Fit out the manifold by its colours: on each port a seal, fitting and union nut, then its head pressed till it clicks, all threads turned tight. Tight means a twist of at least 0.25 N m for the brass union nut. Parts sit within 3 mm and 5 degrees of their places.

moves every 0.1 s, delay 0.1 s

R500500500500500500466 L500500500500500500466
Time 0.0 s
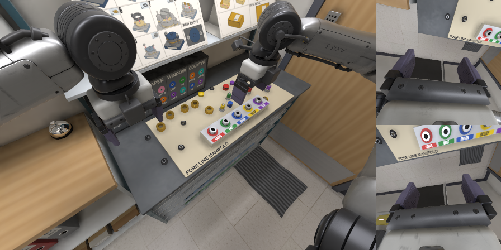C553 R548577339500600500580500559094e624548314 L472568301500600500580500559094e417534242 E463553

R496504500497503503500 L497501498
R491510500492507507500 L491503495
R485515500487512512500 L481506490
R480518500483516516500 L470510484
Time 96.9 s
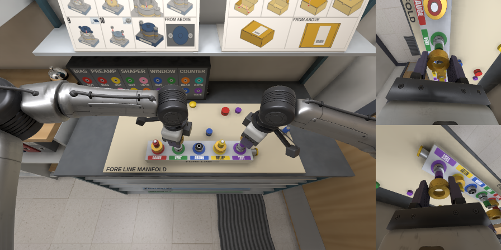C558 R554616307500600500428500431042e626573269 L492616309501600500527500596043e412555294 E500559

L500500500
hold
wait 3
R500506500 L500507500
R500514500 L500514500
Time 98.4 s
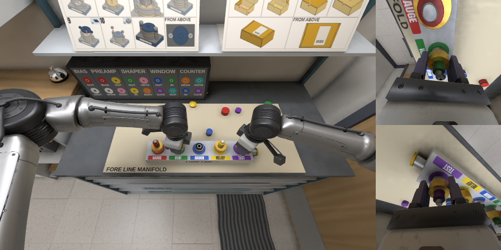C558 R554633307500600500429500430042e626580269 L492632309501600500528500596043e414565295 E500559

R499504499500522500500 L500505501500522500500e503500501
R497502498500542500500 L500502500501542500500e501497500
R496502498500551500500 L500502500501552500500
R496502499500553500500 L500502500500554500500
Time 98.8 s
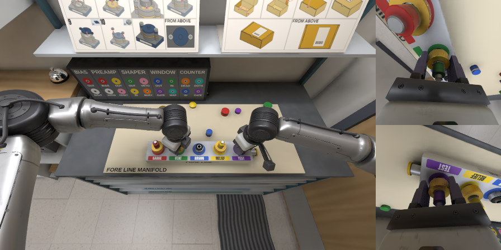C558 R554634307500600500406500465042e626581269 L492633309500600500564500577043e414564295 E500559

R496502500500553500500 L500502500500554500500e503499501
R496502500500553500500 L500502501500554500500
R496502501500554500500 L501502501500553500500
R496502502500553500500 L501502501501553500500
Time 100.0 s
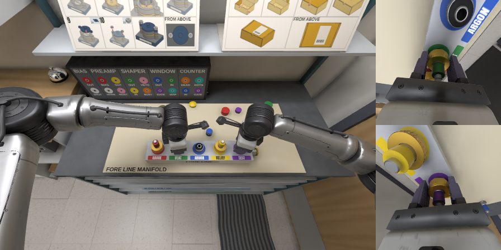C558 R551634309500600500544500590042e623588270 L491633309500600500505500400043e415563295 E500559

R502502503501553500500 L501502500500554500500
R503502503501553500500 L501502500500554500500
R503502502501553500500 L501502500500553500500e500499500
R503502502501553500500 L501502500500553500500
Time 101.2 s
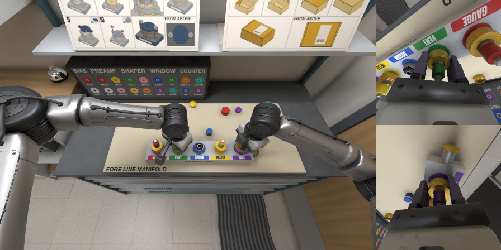C558 R555634309500600500530500405042e624595266 L492633309500600500429500570043e415563295 E500559

R500502498500531499509 L500502500500531500508
R500502499500511500500 L500502500500511500500
R500501500500502500500
hold
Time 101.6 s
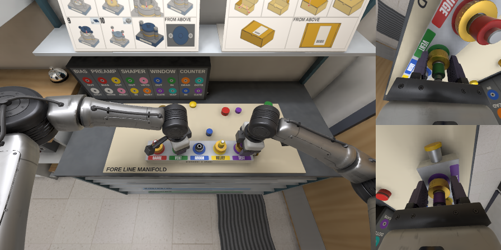C558 R555635308500600500493500400051e624597266 L492634309500600500460500592045e415563295 E500559

hold
hold
hold
R500500500500477500500 L500500500500477500500
R500500500500454500500 L500500500500454500500e500499500
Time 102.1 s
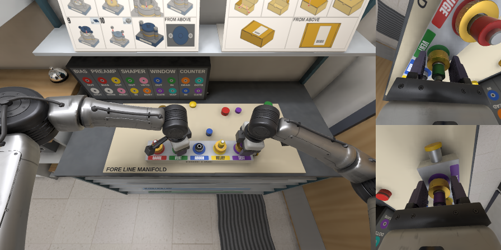C558 R555635308500600500497500400051e624597266 L492634309500600500456500590051e415564295 E500559

R500500500500445500500 L500500500500445500500
R499500500500444500500 L500500500500444500500
R499499500500444500500e501491503 L500500500500444500500e500499501
R499500499500444500500 L500500499500444500500
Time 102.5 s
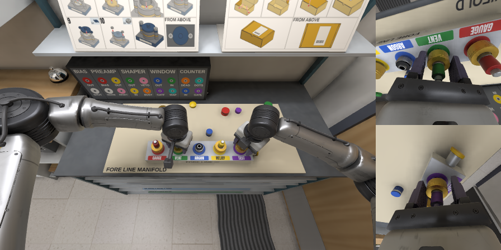C558 R555635309500600500571500430052e624595266 L492634309500600500404500529051e415564295 E500559

R500500499500444500500 L501500499500444500500
R500500498499444499500 L501500499500444500500e500499500
R500500498499444499500 L500501500500444500500
R500500499500444500500 L500500500500444500500
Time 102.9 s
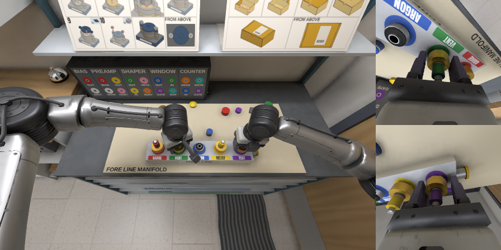C558 R554634309500600500600500505052e625592267 L492634309500600500414500449051e415564295 E500559

R500500500500444500500e501492501 L501500500500444500500e501500499
R500500500500444500500 L500500500500445500500
R500500501500444500500 L500500500500445500500
R499500500500444500500 L500500500500444500500e500500500
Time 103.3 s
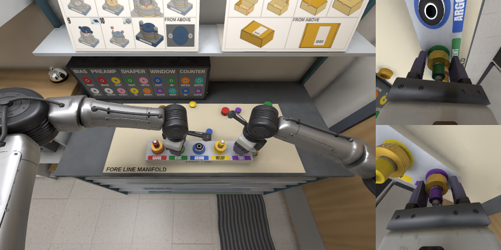C558 R554635308500600500563500578051e625589268 L492634309500600500480500402051e415564295 E500559

R499499500500444499500 L500500499500444500500
R499499500500444499500 L500500500500444500500
R499500500500445500500e500493502 L500500500500444500500e500500500
R499500500500445500500 L500500500500444500500
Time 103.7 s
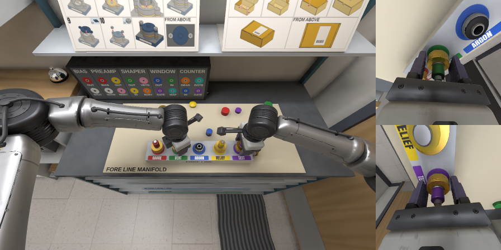C558 R554634308501600500484500599051e625587269 L492634309500600500560500420051e414565295 E500559

R500500500500444500500 L500500500500444500500
R499500500500444500500 L500500500500444500500e500499500
R499500500500444500500 L500500500500445499500
R499499500500447500460 L500500500500448499460
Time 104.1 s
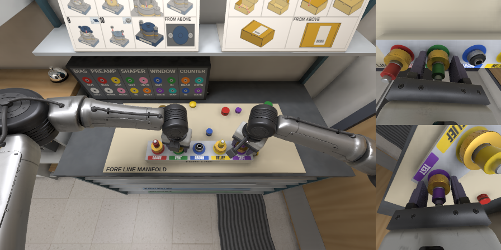C558 R553634309500600500416500554051e625585269 L492634309500600500600500491051e415564295 E500559

R499499500500464500460 L500500500500464500460
R499500500500487500460 L500500500500486500460
R500500500500517500500e499498501 L500500500500517500460e501497500
R500500500500542500460 L501500500500543500490
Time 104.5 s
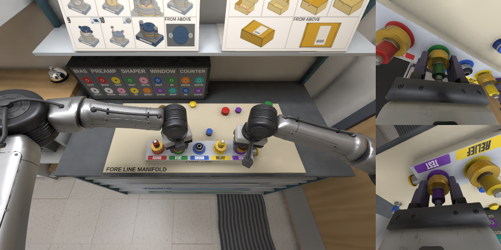C558 R553634308500600500402500519044e625584270 L492634309500600500596500529043e414565295 E500559

R500500500500554500490 L501500500500554500490
R500500500500556500490 L501500500500556500490e500498500
R500500500500556500490 L501500500500556500500
R500500500500556500500 L501500500500556500500
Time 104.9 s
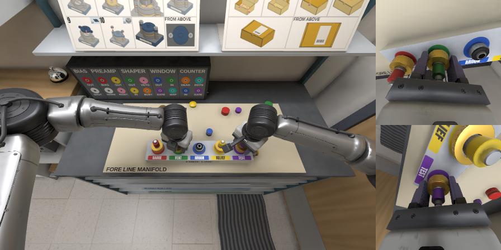C558 R553634308500600500444500583043e625585269 L492634309500600500588500452043e414564295 E500559

R500500500500556500500e499503500 L501500500500556500500e501499501
R500500500500556500500 L501500500500556500500
R500500500500556500500 L501500500500556500500
R500500500501556500500 L501500500500556500500e500497500
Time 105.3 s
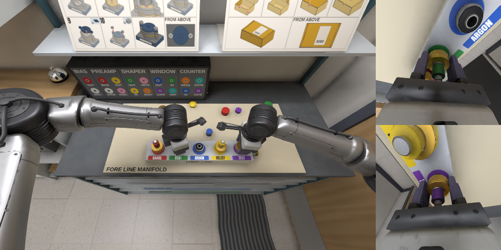C558 R553634308500600500514500599043e624587269 L492634309500600500534500406043e415564295 E500559

R500500500501556500500 L501500500500556500500
R500500500501556500500 L501500500500556500500
R500500500500556500500e499504500 L501500500500556500500e500499501
R500500500500556500500 L501500500500556500500
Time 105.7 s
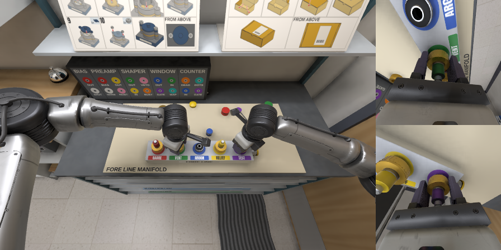C558 R553634309500600500588500547043e624590268 L492634309500600500444500417043e415564295 E500559

R500500500500556500500 L501500500500556500500
R500500500500555500500 L501500500500556500500e500498500
R500500500500556500500 L501500500500556500500
R500500500500556500500 L501500500500556500500
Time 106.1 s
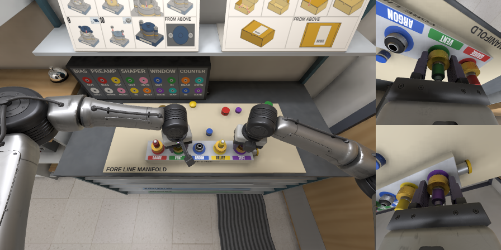C558 R553634309500600500594500467043e624592268 L492634309500600500401500486043e415564295 E500559

R500500500500556500500e499504499 L501500500500556500500e500499500
R500500500500556500500 L501500500500556500500
R500500500500556500500 L501500500500556500500
R500500500500552500510 L501500500500552500510e500499500
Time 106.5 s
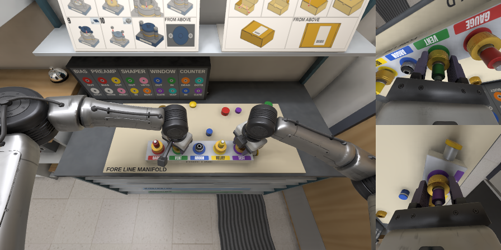C558 R553634308500600500538500408043e623595267 L492634309500600500423500564043e415564295 E500559

R500500500500533500508 L501500500500533500508
hold
hold
L500500501500500500500
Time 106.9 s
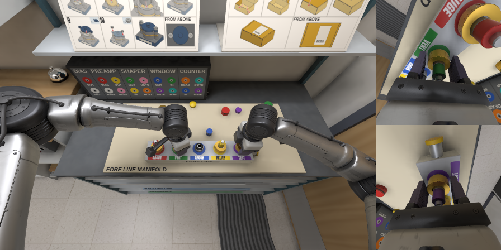C558 R553634308500600500499500400053e623597267 L492634309500600500454500589053e415563295 E500559

hold
L499500500
hold
hold
hold
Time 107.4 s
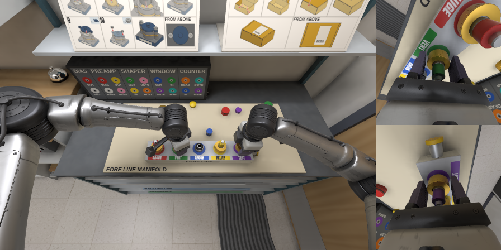C558 R553634308500600500500500400051e623597267 L492634309500600500454500589051e415563295 E500559

R500500500500477500500 L500500500500477500500
R500500500500454500500e501492502 L500500500500453500500e500499500
R500500500500445500500 L500500500500445500500
R500500501500444500500 L501500500500444500500
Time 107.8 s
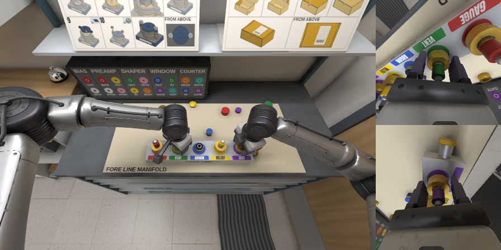C558 R553634308500600500542500409051e623596267 L492634309500600500421500561051e415564295 E500559

R500500500500444500500 L500500500500444500500e500499500
R500500500500445500500 L500500500500444500500
R500500500500444500500 L500500500500444500500
R500500500500444500500e501492502 L500500500500444500500e500501500
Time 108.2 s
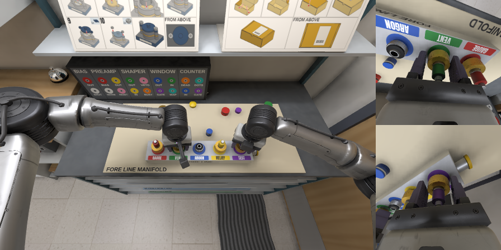C558 R553635309500600500595500470051e624593268 L492635309500600500402500482051e415564295 E500559

R500499500500444500500 L500500500500445500500
R500500500500444500500 L500500500500444500500
R500500500500444500500 L500500500500444500500e500499500
R500500500500445500500 L500500499500444500500
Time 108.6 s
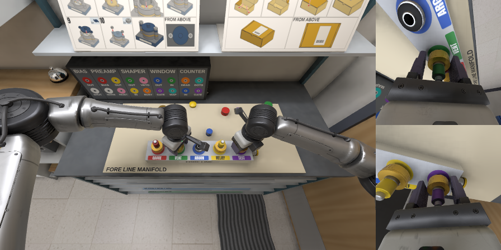C558 R553634309500600500586500551051e624590268 L492634309500600500448500415051e414565295 E500559

R500500500500445500500 L500500500500444500500
R500500500500444500500e500492502 L500501500500444500500e500501500
R500500500500444500500 L500500500500445500500
R500500500500444500500 L500500500500445500500e500499500
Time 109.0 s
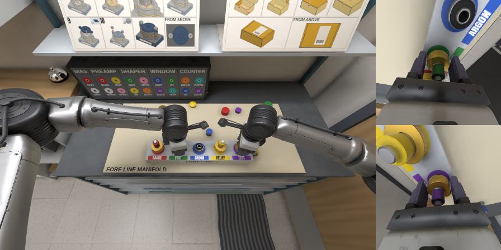C558 R553634309500600500520500598051e624588269 L492635309500600501528500404051e415565295 E500559

R500500500500444500500 L500500500499444500500
R500500500500444500500 L500500500500444500500
R500500500500444500500 L500500500500444500500e500499500
R500500500500444500500 L500500500500444499500
